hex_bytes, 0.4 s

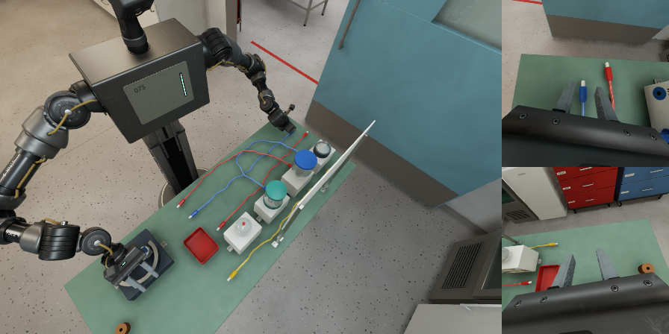R -280 838 55, 60 67 -45, -60 0 -80, 40. L 287 1014 853, 53 76 36, 57 0 -82, 36. Base. Camera 1077, 5 87 50, 100 -6 0

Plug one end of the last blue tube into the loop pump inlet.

800800800800800800A237737FC8C17DD80282AAB4800800800
